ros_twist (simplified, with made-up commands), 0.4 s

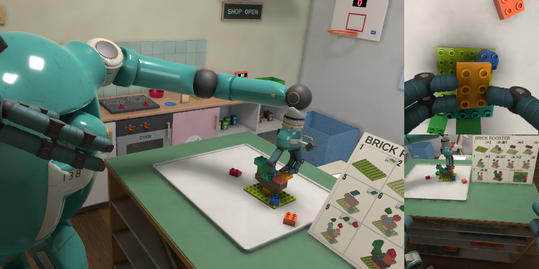R 338 -286 412, 48 75 -46, 85 -53 2, 126, tips 0 -75 146, 12 74 147, -12 74 147. L 566 348 88, -4 -11 -99, -56 -82 12, 25, tips 0 22 128, 12 -20 129, -12 -20 129. Base. Camera 614 -641 591, -27 89 -38, 95 31 6

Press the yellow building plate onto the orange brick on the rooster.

right_twist: {linear: {x: 0.000, y: 0.000, z: 0.000}, angular: {x: 0.00, y: 0.00, z: 0.00}}
right_gripper: {position: 0.126}
right_thumb: {thumb_x: 0.000, thumb_y: 0.000, thumb_z: 0.000}
right_index: {index_x: 0.000, index_y: 0.000, index_z: 0.000}
right_middle: {middle_x: 0.000, middle_y: 0.000, middle_z: 0.000}
left_twist: {linear: {x: 0.005, y: -0.002, z: 0.022}, angular: {x: 0.10, y: -0.04, z: 0.00}}
left_gripper: {position: 0.010}
left_thumb: {thumb_x: 0.000, thumb_y: 0.000, thumb_z: 0.000}
left_index: {index_x: 0.000, index_y: 0.000, index_z: 0.000}
left_middle: {middle_x: 0.000, middle_y: 0.000, middle_z: 0.000}
cmd_vel: {linear: {x: 0.000, y: 0.000}, angular: {z: 0.000}}
